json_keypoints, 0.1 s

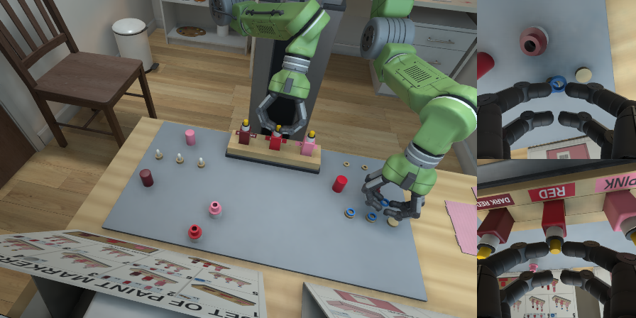R 403 -1 858, 49 -7 -87, 13 99 -1, 12, tips 19 -15 130, 18 13 130, -18 12 129, -18 -12 129. L 522 264 795, 16 -6 -98, 38 93 0, 13, tips 19 16 131, 18 -13 131, -18 -10 129, -18 10 129. Base. Camera 913 -11 1326, -65 -11 -76, -21 98 4
{"right": {"points": [343.9, 7.5, 961.9, 400.5, -17.1, 857.8, 404.7, 15.0, 857.5], "thumb": [18.6, -15.0, 130.1], "index": [18.4, 13.4, 130.2], "middle": [-18.4, 11.6, 129.1], "ring": [-18.4, -12.1, 128.9]}, "left": {"points": [502.0, 272.2, 912.8, 527.8, 279.8, 794.6, 515.3, 248.9, 794.6], "thumb": [18.9, 16.1, 130.6], "index": [18.4, -13.2, 130.5], "middle": [-18.4, -10.3, 129.1], "ring": [-18.4, 10.1, 129.1]}, "base": [0.0, 0.0, 0.000]}

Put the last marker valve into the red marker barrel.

{"right": {"points": [344.1, 6.5, 970.4, 400.1, -23.7, 866.3, 405.7, 19.7, 866.0], "thumb": [18.6, -23.0, 131.1], "index": [18.4, 22.4, 131.2], "middle": [-18.4, 19.6, 130.1], "ring": [-18.4, -20.1, 129.9]}, "left": {"points": [470.1, 223.5, 937.0, 493.7, 222.4, 818.9, 484.9, 204.4, 819.0], "thumb": [18.9, 14.0, 129.7], "index": [18.4, -9.5, 128.6], "middle": [-18.4, -10.3, 129.2], "ring": [-18.4, 9.9, 129.2]}, "base": [0.0, -0.1, 0.000]}
